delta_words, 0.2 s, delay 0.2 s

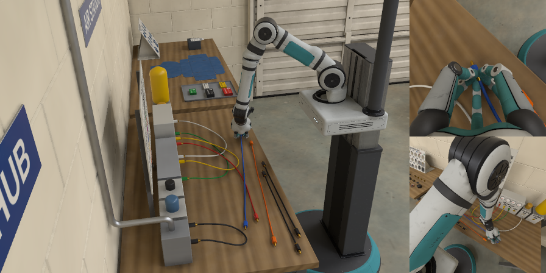R 140 1090 1956, 4 81 59, -5 59 -81, 7, tips 0 -11 141, 11 -4 143, 9 7 143, -9 8 142, -11 -5 143. Base. Camera 1118, -3 49 87, 100 5 0

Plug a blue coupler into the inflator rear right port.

R left 7 up 37 away 1 tipnear 4 ccw 4 open 8t500517488i470511472m478475472r521476473l532512471
